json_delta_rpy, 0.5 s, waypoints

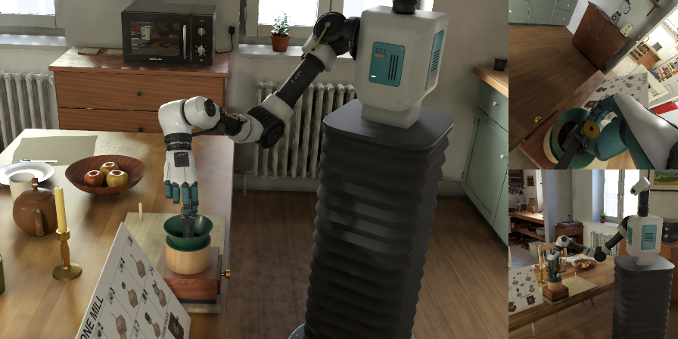R 563 -282 242, 0 0 -100, 72 69 0, 26, tips 15 26 124, 24 67 125, 6 67 125, -10 40 63, -21 39 57. Base. Camera 1534 464 902, -79 -46 -41, -52 85 4

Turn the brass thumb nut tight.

{"arm": {"position": {"x": -0.5, "y": -0.1, "z": -0.3}, "rotation": {"roll": 0.1, "pitch": -0.2, "yaw": -62.4}, "grip": 0.11, "thumb": {"thumb_x": 1.7, "thumb_y": 12.5, "thumb_z": -2.9}, "index": {"index_x": -1.1, "index_y": -7.4, "index_z": -1.3}, "middle": {"middle_x": 0.0, "middle_y": -6.7, "middle_z": -1.9}, "ring": {"ring_x": 0.1, "ring_y": 0.5, "ring_z": -4.6}, "little": {"little_x": 0.1, "little_y": 0.8, "little_z": -4.3}}}
